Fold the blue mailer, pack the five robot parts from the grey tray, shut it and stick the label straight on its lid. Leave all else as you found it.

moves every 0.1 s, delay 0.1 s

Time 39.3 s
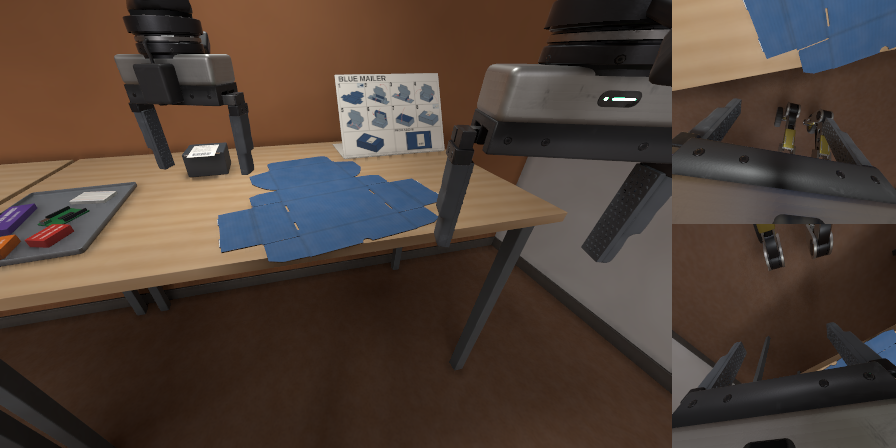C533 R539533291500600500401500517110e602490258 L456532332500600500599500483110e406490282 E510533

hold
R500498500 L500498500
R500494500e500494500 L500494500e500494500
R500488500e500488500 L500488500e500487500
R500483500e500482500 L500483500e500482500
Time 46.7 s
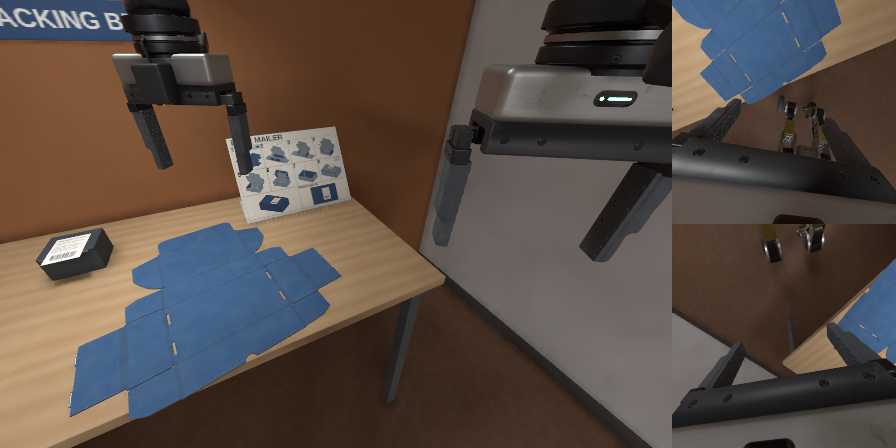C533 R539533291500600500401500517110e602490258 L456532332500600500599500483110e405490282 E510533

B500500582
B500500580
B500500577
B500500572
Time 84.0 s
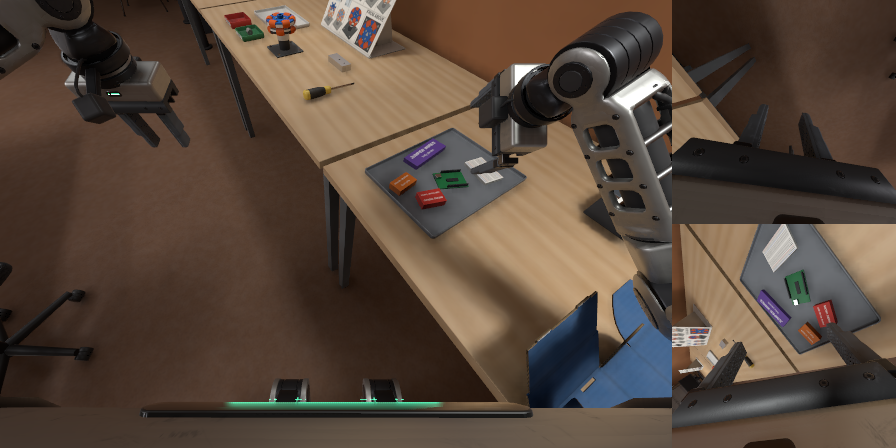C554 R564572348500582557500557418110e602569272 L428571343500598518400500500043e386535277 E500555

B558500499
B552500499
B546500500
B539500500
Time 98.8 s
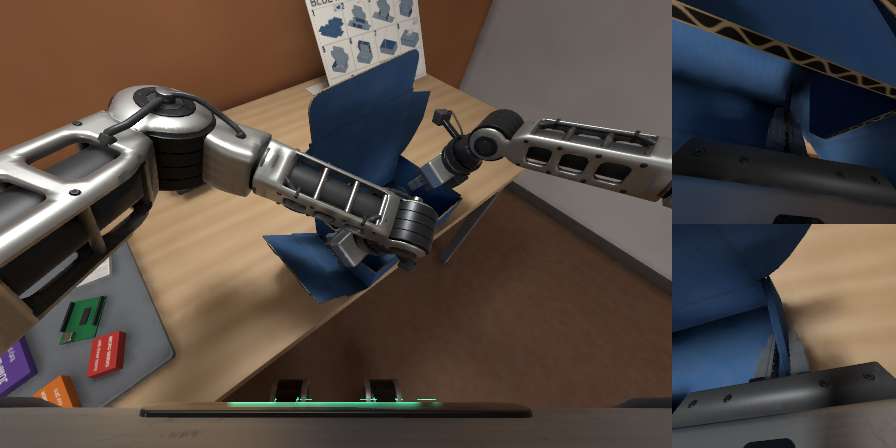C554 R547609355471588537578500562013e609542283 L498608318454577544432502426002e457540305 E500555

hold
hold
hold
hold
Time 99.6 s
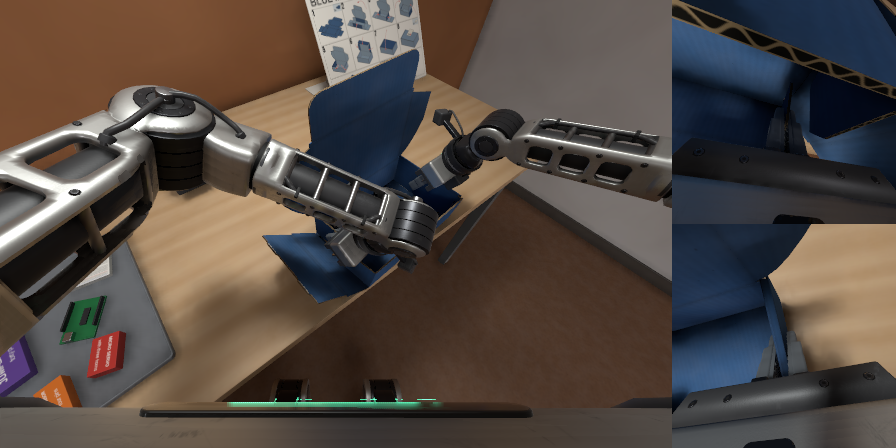C554 R547609355471588537578499562010e609542283 L498608318454577544433502426002e457540305 E500555

hold
hold
hold
hold
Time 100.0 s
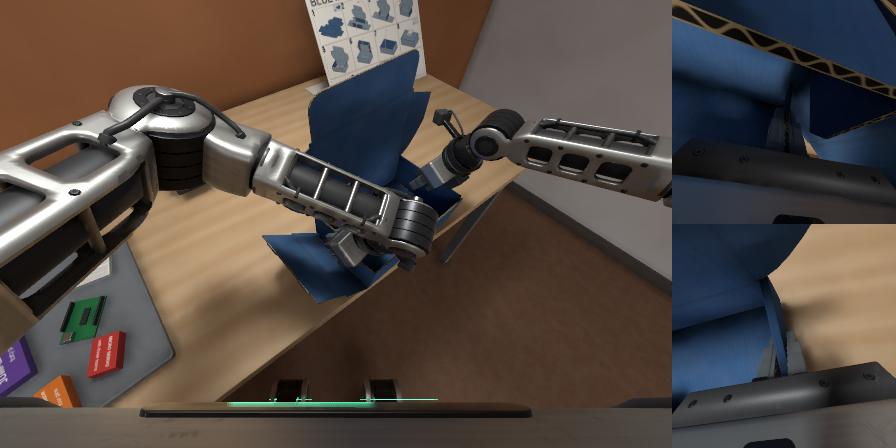C554 R547609355471588537578499562009e609542283 L498608318454577544433502426002e457540305 E500555

hold
hold
hold
L495503498497505499500
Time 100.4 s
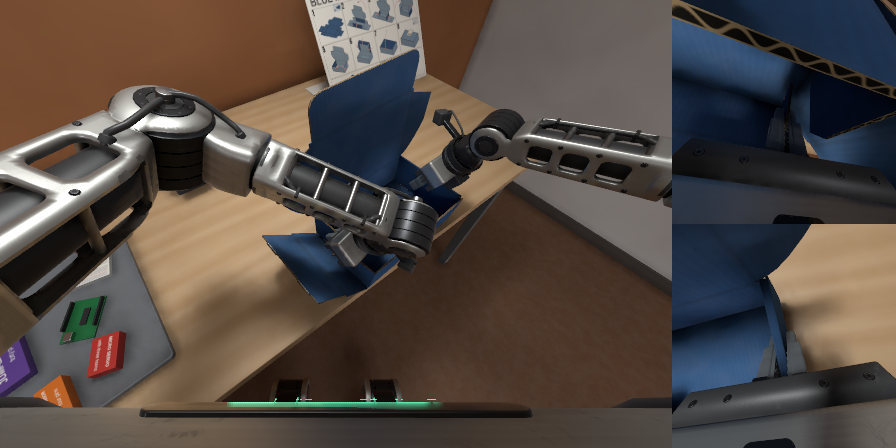C554 R547609355471588537578499563009e609542283 L498608318454577544433502426002e457540305 E500555

L493495497496510499528
L496493498496508498500
hold
L500500499499501499500
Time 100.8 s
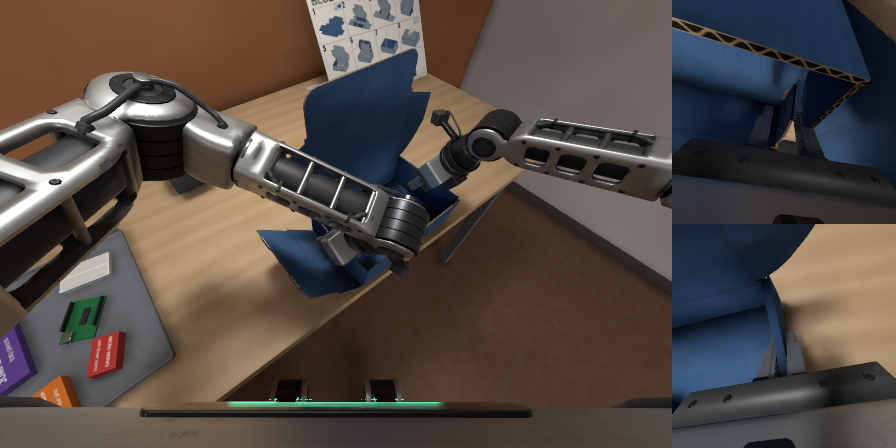C554 R546609355472588537579499561008e609542283 L497606317459580545426500433030e453538306 E500555

L500499499
L502489497498501499500e502485502
L505478495497502497506e501474503
L507467492495503496500e497466503
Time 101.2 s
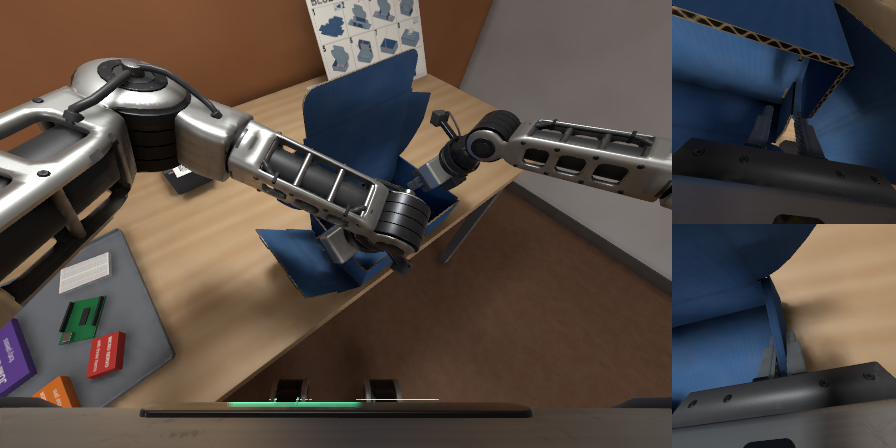C554 R546609354472588537579500561008e609542283 L498601316462582544424500435034e453532307 E500555

Re500500500 L508461490494503495506e495464501
L509459490494503495500e494470500
L509462490494503496500e494477499
L505476494496502497500e496488499
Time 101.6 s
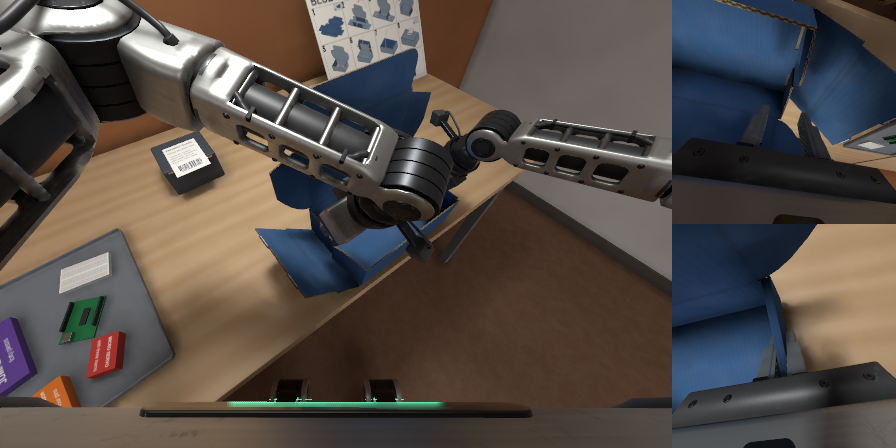C554 R546609354472588537579500561008e609542283 L502584312470588538421500438040e450518307 E500555

hold
hold
hold
hold
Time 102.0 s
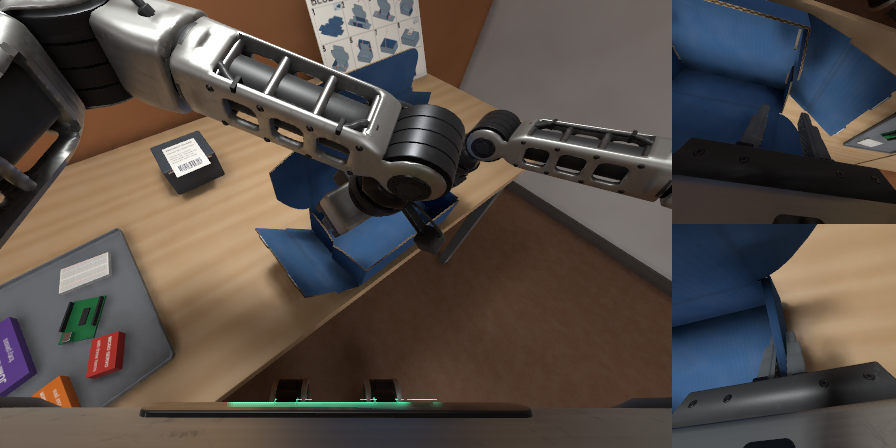C554 R546609354472588537579500561008e609542283 L502582311471588537421500439040e449518307 E500555

hold
R498500499500504501500 L484487502500503500500
R496500498500508501500 L467475504499507500503
R494500496500510500500 L453475505499510499500
R493500495500511500500 L446482506499512499500
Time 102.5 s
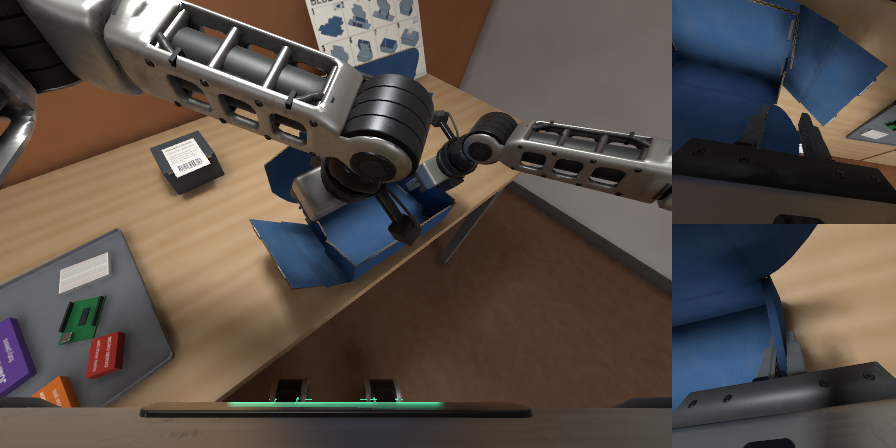C554 R545609354475588540585500553008e608543283 L490574313476589539416500446043e434512305 E500555

R492500494500513500500 L440489510499514500500
R491500494500515500500 L437494515498515500503
R490500493499515501500 L435498520498515500500
R488500492499515501500 L434502525499515500500e428508445
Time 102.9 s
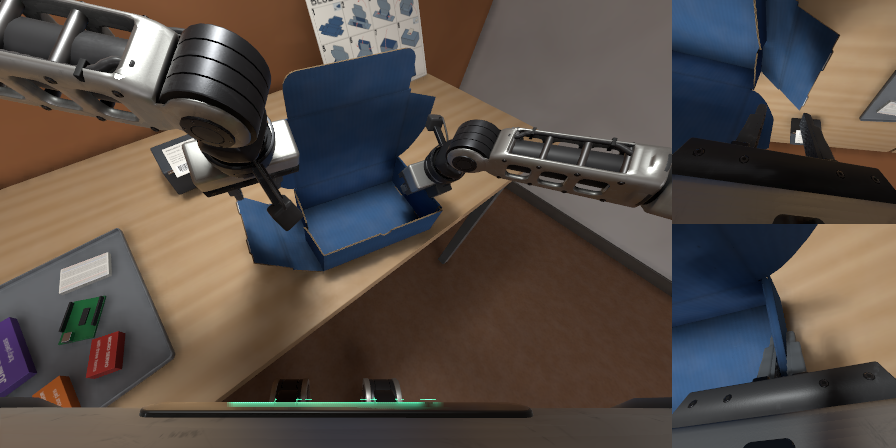C554 R541609351484588544594500534008e606545285 L464571319485590541406500466046e400512291 E500555

R488500492500515500500 L437509530499515500500
R487500492500515500500 L442517534499515500503
R488500492500514501500 L450525537499514501500
R488500493500512501500 L459531538499513501500
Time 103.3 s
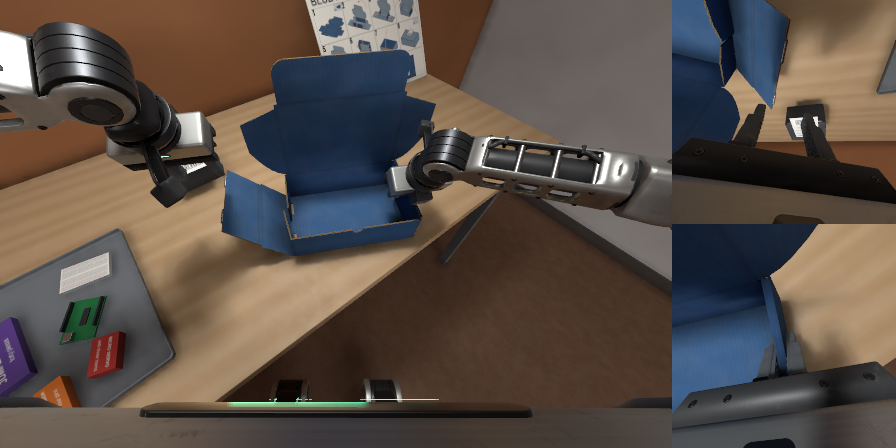C554 R536609348494588547599500513008e601548288 L439578333495591542401500487049e382519271 E500555

R489500494500510500500 L471535535499511500500
R491500495500509500500 L481538530499509500503
R495500497 L491537519
R498500498 L501531509500502500500
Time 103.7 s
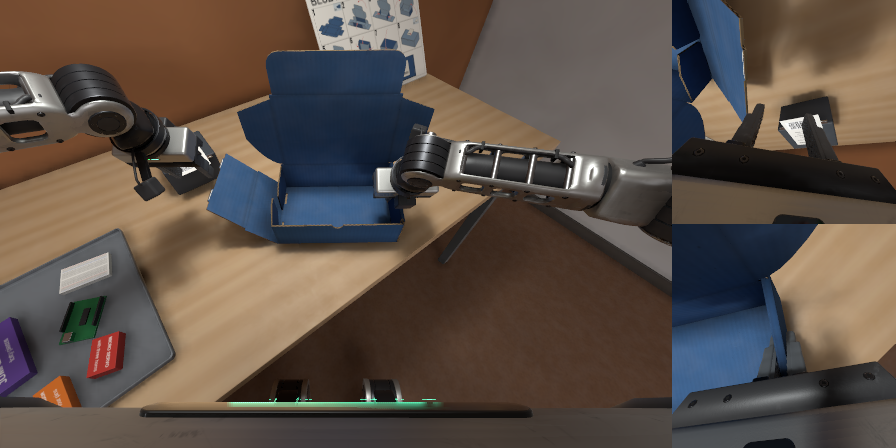C554 R532609345500588547600499500008e597550290 L429593345500591541400500500052e382524272 E500555

R500499499500500501500e502500499 L521503503e510498516
Re501498500 L539476501e515487521
L545467500
L542474499
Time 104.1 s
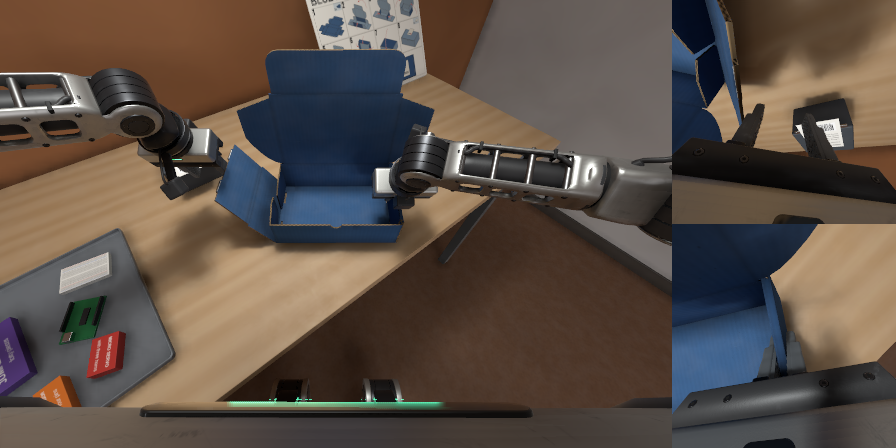C554 R532609345500588547600500500008e597550290 L442588346500591541400500500052e387522280 E500555

R500501500 L537484499
L533491500
L528496500
L524498500
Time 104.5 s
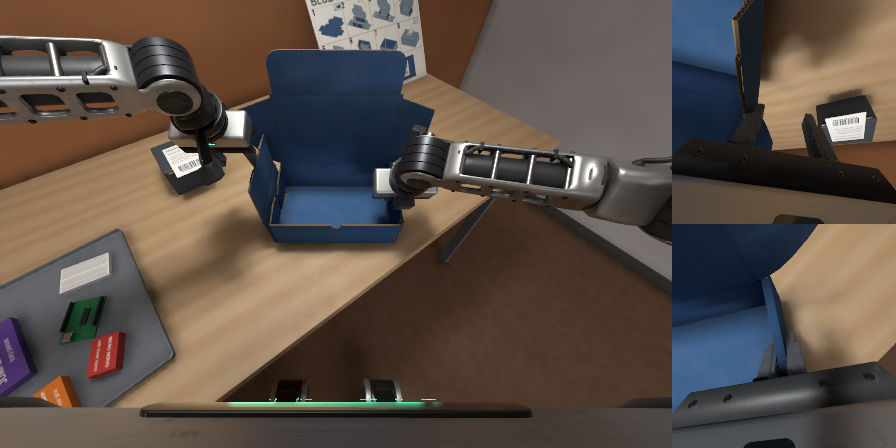C554 R532609345500588547600500500008e597550290 L456584346500591541400500500052e395520288 E500555

L523502500
L523505500
L521508500
L519510500
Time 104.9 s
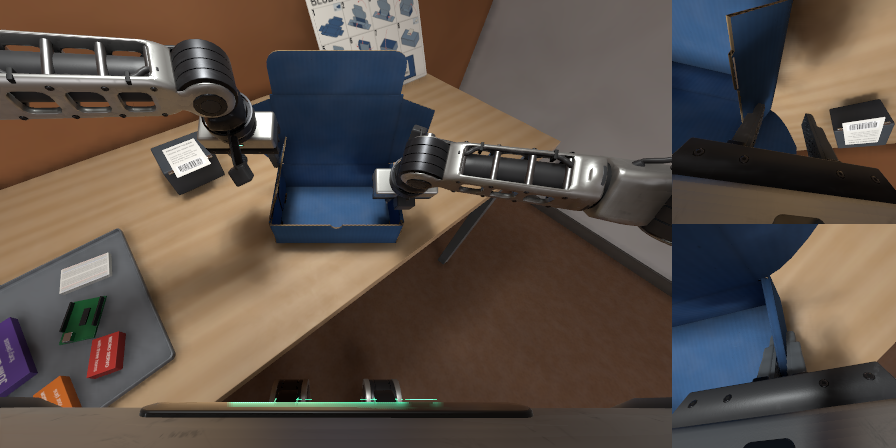C554 R532610345500588547600500500008e597550290 L466585346500591541400500500052e402520293 E500555

L517513500e515502510
L515515500e514505509
L512515500e511508507
L510517499e510509506
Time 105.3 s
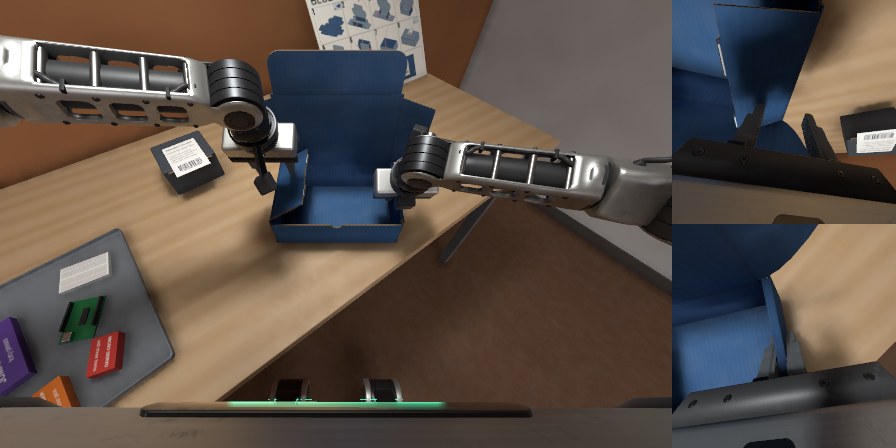C554 R532610345501588547600499500008e597550290 L472591346500591541400500500052e407523297 E500555

L507519499
L503520499
L501520500
L500521500
